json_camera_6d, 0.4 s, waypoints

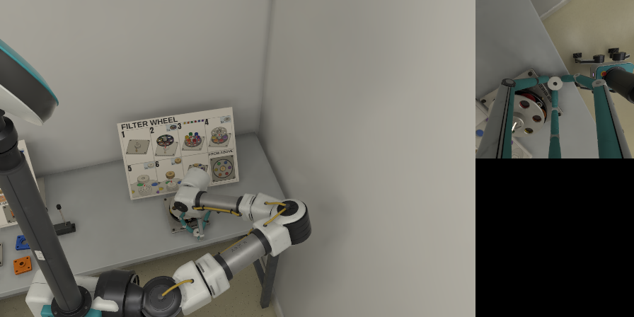R -143 262 1760, -4 64 77, -67 55 -50, 31, tips 0 -21 200, 19 11 200, -19 11 200. Base. Camera 1531, 4 -64 -76
{"arm": {"position": [-0.143, 0.262, 1.760], "rotation": [0.741, 0.532, -0.411, -0.671, 0.552, -0.495], "gripper": 0.031, "thumb": [0.000, -0.021, 0.200], "index": [0.019, 0.011, 0.200], "middle": [-0.019, 0.011, 0.200]}, "base": [0.000, 0.000, 0.000]}

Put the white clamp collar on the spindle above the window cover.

{"arm": {"position": [-0.144, 0.256, 1.752], "rotation": [0.741, 0.531, -0.412, -0.671, 0.550, -0.498], "gripper": 0.014, "thumb": [0.000, -0.013, 0.197], "index": [0.010, 0.005, 0.196], "middle": [-0.008, 0.005, 0.196]}, "base": [0.000, 0.000, 0.000]}
